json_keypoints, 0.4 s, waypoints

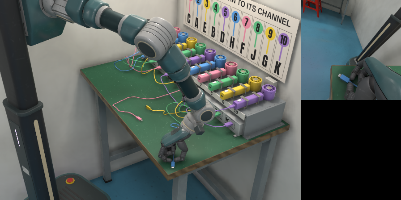R 116 -569 -5, -13 -17 -98, -62 78 -5, 1, tips 18 35 106, 19 57 107, 6 45 62, -10 43 56, -22 42 50. Base. Camera -665 -1125 892, 64 54 -55, 65 -76 0
{"arm": {"points": [132.3, -549.1, 112.7, 122.9, -577.0, -4.1, 110.0, -560.8, -5.1], "thumb": [17.8, 35.0, 106.2], "index": [19.0, 56.7, 107.1], "middle": [6.4, 44.8, 62.3], "ring": [-10.2, 42.7, 55.5], "little": [-22.0, 42.0, 50.5]}, "base": [0.0, 0.0, 0.000]}

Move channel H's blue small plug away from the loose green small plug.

{"arm": {"points": [132.4, -549.1, 112.2, 126.8, -581.8, -4.3, 106.2, -556.1, -5.8], "thumb": [17.7, 27.0, 107.2], "index": [17.5, 67.7, 106.9], "middle": [6.4, 43.8, 68.3], "ring": [-10.2, 41.7, 57.5], "little": [-21.0, 39.0, 53.5]}, "base": [0.2, -0.1, 0.000]}
